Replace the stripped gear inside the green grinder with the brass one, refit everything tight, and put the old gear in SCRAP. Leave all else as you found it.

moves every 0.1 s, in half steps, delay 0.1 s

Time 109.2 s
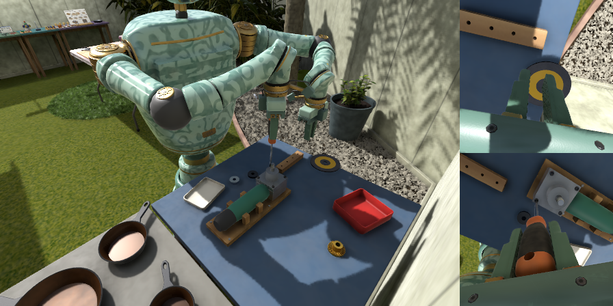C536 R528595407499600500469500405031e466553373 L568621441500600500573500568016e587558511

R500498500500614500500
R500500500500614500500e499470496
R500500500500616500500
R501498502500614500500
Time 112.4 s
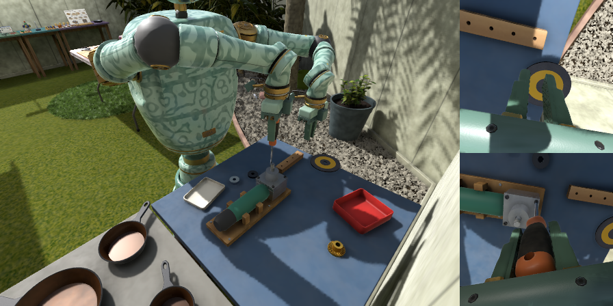C536 R529596407500600500532500595031e466523378 L567621442500600500573500568016e587558511

R500506500502382499500
R500506500501382497500
R498506501501384497500
R500506500502382499500
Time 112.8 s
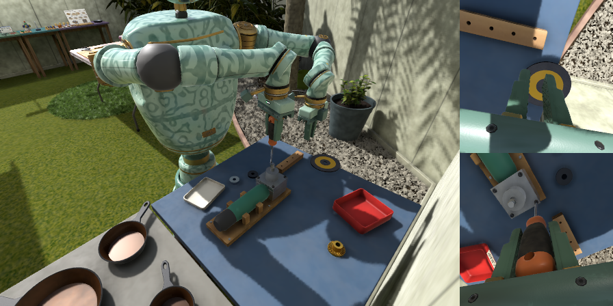C536 R528596407500600500437500578031e465535373 L567621442500600500573500568016e587558511

R501506502502384499500
R501506502502384499500
R499506503502382499500
R498506501502382499500
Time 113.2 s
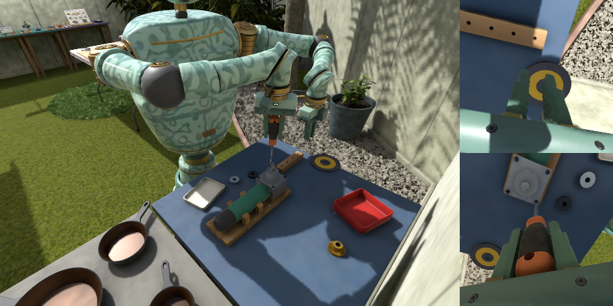C536 R529596407499600500401499512031e465542373 L567621442500600500573500568016e587558511

R498504501502384499500
R498504501502382499500
R498504501502382499500e503552508
R498504501502382499500
